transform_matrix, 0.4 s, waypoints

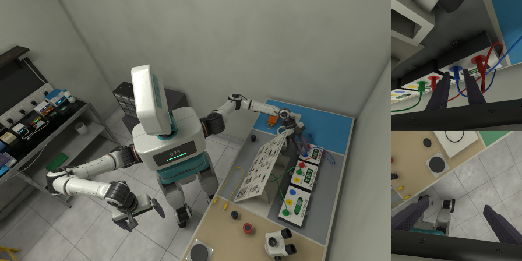R 394 -197 378, 0 0 -100, 0 -100 0, 128. L 216 710 67, 71 15 -69, -20 98 0, 31. Base. Camera 789 45 1229, -66 8 -74, 31 93 -18
right matrix: 1.000 0.000 0.000 0.394 0.000 -1.000 0.000 -0.197 0.000 0.000 -1.000 0.378; gripper: 0.128
left matrix: -0.676 -0.201 0.709 0.216 -0.138 0.980 0.146 0.710 -0.724 0.001 -0.690 0.067; gripper: 0.031
base: 0.000 0.000 0.000

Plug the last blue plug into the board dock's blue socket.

right matrix: 1.000 0.000 0.000 0.394 0.000 -1.000 0.000 -0.196 0.000 0.000 -1.000 0.378
left matrix: -0.679 -0.201 0.706 0.202 -0.138 0.980 0.146 0.708 -0.721 0.002 -0.693 0.094
